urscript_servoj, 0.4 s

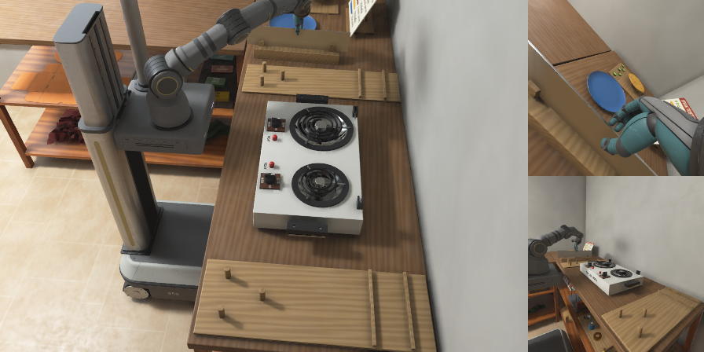R joints -26 61 39 48 -9 50 -44, 457 476 126, 1 1 -100, 5 100 1, 22, tips 13 22 105, 18 57 105, 3 57 105. Torso joints 551. Base. Camera 483 -1195 1140, -6 67 -74, 100 9 0
servoj([-0.4535, 1.0572, 0.6877, 0.8323, -0.1598, 0.8752, -0.7620])
rq_move(185)
set_thumb([0.013, 0.022, 0.105])
set_index([0.018, 0.057, 0.105])
set_middle([0.003, 0.057, 0.105])
set_torso([0.551])
set_base([0.000, 0.000, 0.0000])

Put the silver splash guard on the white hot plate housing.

servoj([-0.4513, 1.0600, 0.6873, 0.8389, -0.1596, 0.8670, -0.7639])
set_thumb([0.013, 0.021, 0.105])
set_index([0.018, 0.057, 0.106])
set_middle([0.004, 0.057, 0.105])
set_base([0.000, 0.000, -0.0001])
